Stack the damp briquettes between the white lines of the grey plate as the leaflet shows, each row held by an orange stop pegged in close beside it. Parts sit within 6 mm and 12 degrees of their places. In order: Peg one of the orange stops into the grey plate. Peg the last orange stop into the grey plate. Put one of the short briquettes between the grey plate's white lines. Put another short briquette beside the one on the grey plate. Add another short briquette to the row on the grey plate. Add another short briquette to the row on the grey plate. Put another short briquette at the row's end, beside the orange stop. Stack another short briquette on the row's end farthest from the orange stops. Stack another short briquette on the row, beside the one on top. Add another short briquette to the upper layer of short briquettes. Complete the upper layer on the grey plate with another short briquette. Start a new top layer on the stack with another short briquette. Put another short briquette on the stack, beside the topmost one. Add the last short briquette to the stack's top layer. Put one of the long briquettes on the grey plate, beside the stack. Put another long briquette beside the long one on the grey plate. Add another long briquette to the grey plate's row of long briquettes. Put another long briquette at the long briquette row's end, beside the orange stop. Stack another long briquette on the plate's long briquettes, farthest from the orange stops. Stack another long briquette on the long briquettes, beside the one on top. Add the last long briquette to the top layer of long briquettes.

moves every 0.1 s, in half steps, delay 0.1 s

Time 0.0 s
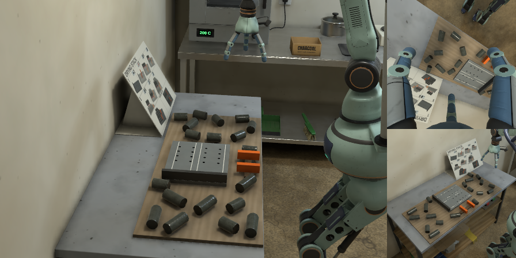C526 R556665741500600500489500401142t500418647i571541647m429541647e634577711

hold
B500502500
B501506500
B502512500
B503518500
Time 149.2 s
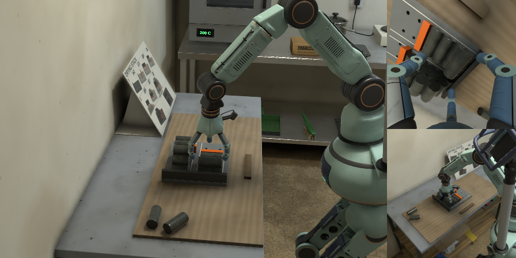C526 R520718646500599517497517401107t500439647i553531647m447531647e583600651

R450498387511456502500
R451502386510456504500
R451506386510456504500
R451508386510456506500
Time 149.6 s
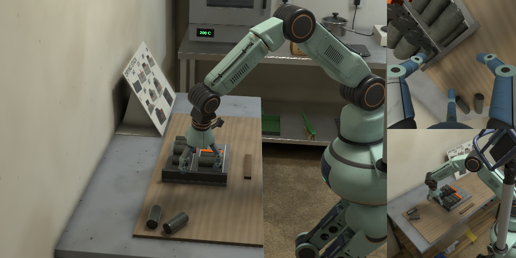C526 R511717626495597523524524406107t500439647i553531647m447531647e579608638

R453510387509456508500
R451512386508454507500
R452520388508454507500
R455526397508458509500
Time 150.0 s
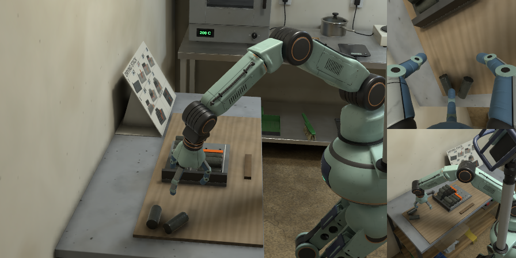C526 R500718601483595527552532421107t500439647i553531647m447531647e575622623

R465532419505468510500
R475534446502478507500
R486524474500488503500
hold
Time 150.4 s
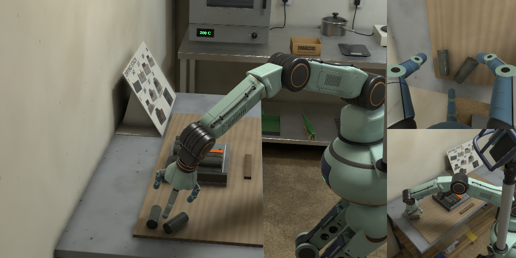C526 R491725580471592526571539441107t500439647i553531647m447531647e574637613

hold
hold
hold
hold
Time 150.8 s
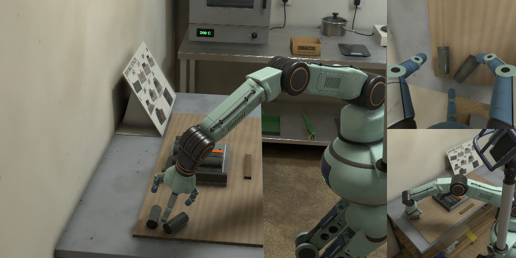C526 R490726579470592525572539442107t500439647i553531647m447531647e574638613

R504516498
R505532497t500502500i499500500m500499500
R504542498i499499500m501499500
R501538498t500507500i495497500m505497500
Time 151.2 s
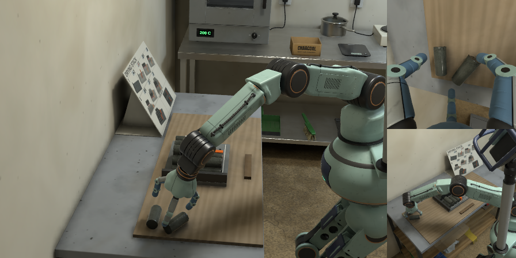C526 R491730579470592525571539442106t500440647i553531647m447531647e573639612

R500530500t500511500i490494500m510494500
R500520500i490494500m510494500
R500510500t500506500i490494500m510494500
R500504500t500503500i502502500m499501500
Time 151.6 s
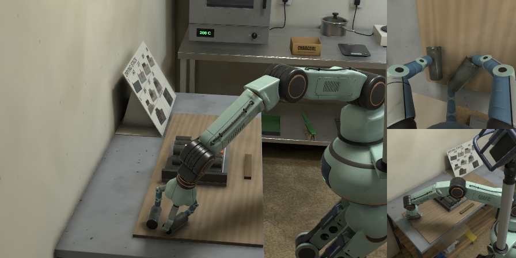C526 R491736579470592525571539442088t500450647i546526647m454526647e572643611

Rt500504500
Rt500500499i499501500m501501500
Rt500502500i493497500m507497500
Rt500504499i490495499m510495499
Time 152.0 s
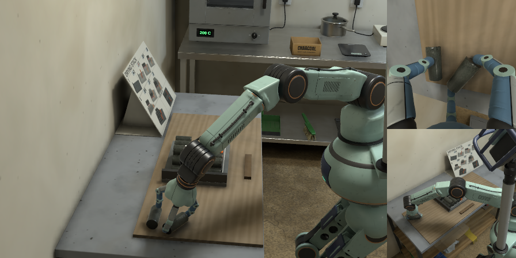C526 R491736579470592525571539442087t500453646i547527647m454526647e572643611

R500500500
hold
hold
R500478500
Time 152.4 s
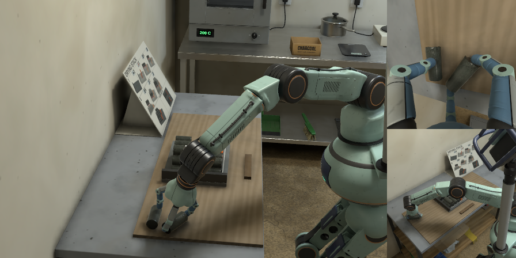C526 R491736579470592525571539442081t500457646i546524646m455523646e572643611

R503454503
R512434516498506499500
R522428535497512497500
R537432564495520496500
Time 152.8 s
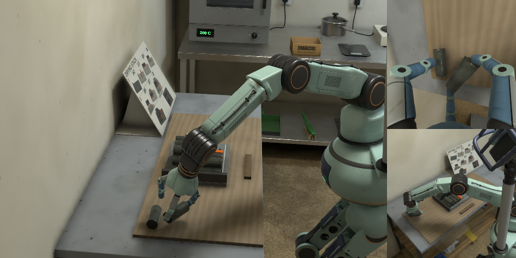C526 R492726581471592525570538440080t500457646i546524646m455523646e574637613

R551444587495528496500
R558456598495532493500
R558466607494534492500
R557476611492538493500
